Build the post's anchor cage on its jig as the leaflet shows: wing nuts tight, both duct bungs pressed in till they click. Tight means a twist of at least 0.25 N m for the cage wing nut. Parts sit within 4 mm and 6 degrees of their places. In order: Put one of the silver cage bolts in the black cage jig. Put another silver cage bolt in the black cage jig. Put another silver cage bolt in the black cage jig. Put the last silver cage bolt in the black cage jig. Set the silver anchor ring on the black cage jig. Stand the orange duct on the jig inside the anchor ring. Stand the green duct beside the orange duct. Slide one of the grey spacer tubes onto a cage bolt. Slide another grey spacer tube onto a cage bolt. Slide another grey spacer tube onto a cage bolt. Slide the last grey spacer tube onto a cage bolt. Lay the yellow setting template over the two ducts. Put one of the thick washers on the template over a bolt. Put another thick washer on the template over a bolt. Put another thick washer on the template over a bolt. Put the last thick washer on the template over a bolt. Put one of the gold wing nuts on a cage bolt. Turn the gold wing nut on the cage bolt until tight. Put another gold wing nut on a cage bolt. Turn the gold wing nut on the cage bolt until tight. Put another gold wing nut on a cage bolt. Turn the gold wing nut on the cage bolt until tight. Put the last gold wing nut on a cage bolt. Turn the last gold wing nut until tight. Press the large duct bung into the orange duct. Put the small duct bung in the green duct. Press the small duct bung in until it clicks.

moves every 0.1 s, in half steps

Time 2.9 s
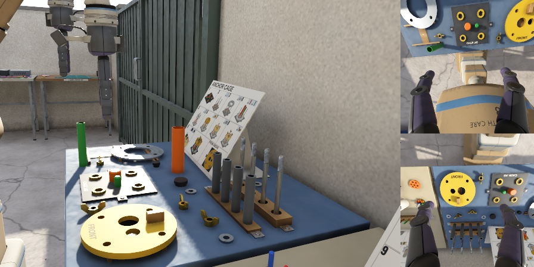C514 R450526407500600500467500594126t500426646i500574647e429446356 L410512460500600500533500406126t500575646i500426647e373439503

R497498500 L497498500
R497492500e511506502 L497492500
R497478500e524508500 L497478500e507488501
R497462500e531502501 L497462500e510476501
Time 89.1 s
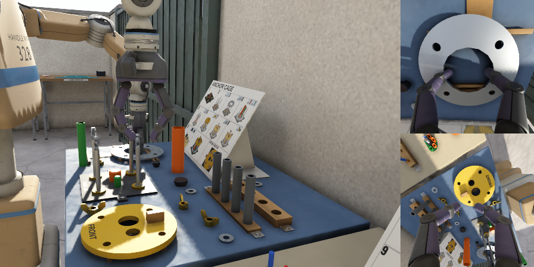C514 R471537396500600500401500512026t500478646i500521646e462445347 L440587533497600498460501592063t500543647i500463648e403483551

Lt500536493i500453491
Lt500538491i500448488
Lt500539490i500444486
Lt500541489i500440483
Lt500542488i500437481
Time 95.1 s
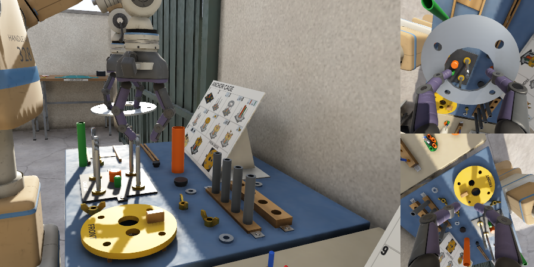C514 R471537396500600500401500512026t500478646i500521646e462445347 L439539485500600501576499565066t500544645i500461648e408446527

L495508400497544500500
L496514405497540500500
L495518421499532499500
L494520447499522499500
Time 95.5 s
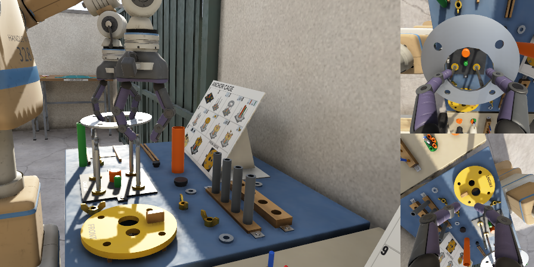C514 R471537395500600500401500512026t500478646i500521646e462445347 L439544466500600500591500542066t500544645i500461648e414449510

L495516472499512499500
L496506489
hold
L497492500500500500500
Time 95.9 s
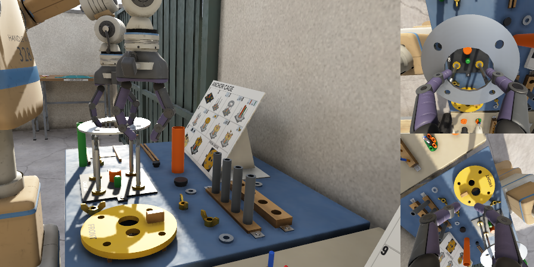C514 R471537396500600500401500512026t500478646i500521646e462445347 L439546463500600500592500539066t500544645i500461648e416451507

hold
hold
hold
hold
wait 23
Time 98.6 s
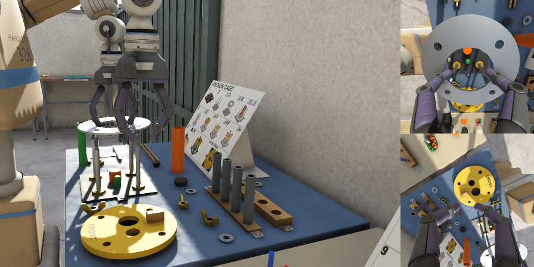C514 R471537396500600500401500512026t500478646i500521646e462445347 L439546463499600500592500539066t500544645i500461648e416451507

L497506500497500503500e503504497
L496518499496500507500
L494518500
L494516500
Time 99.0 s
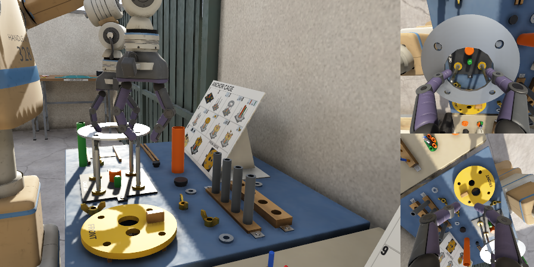C514 R471537396500600500401500512026t500478646i500521646e462445347 L439551463496600498592504539066t500544645i500461648e417454507

L496522502
L497532503
L497544503
L497554500
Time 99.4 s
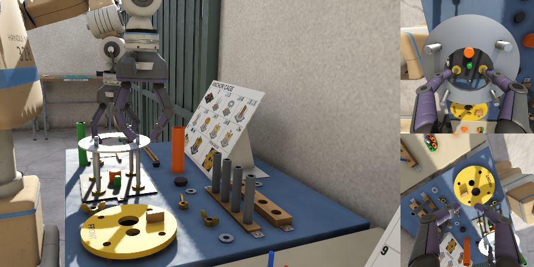C514 R471537396500600500401500512026t500478646i500521646e462445347 L439560463496600498592504539066t500544645i500461648e419459506

L497558500
L497558500
L496560502e511556496
L496558502e508560497
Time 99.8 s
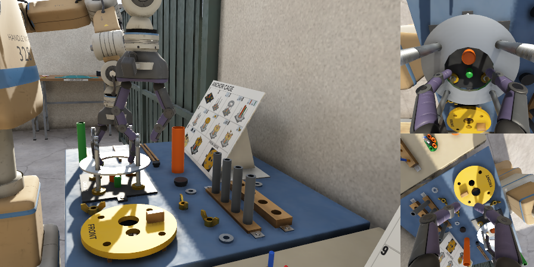C514 R471537396500600500401500512026t500478646i500521646e462445347 L439575463496600498592505539066t500544645i500461648e422471504

L496552502e507556501
L497546500e503556500
L499532501e503544500
L497520500e500530500
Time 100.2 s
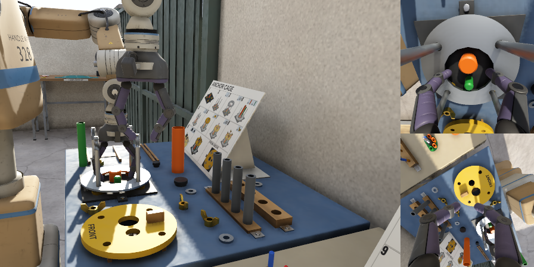C514 R471537396500600500401500512026t500478646i500521646e462445347 L439585463496600498592505538066t500544645i500461648e422482504

L496506502
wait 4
Lt500539492i500448486
Lt500504501i500494499
Lt500498501i500502499
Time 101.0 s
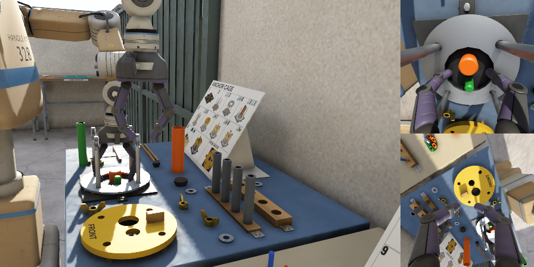C514 R471537396500600500401500512026t500478646i500521646e462445347 L438585463496600498592505539066t500545646i500462648e422484505

Lt500496501i500503499
Lt500493500i500504499
Lt500500499i500502499
Lt500483497i500527493
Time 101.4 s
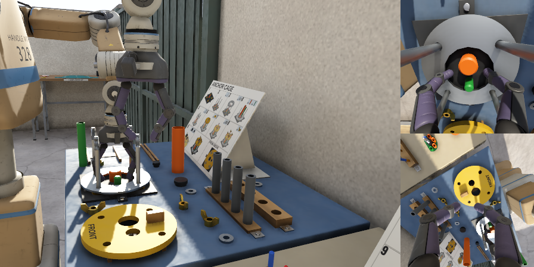C514 R471537396500600500401500512026t500478646i500521646e462445347 L439585463496600498592504539058t500540646i500465647e422484505

Lt500495500i500501500
Lt500499500i500499500
Lt500504501i500488502
Li500494501
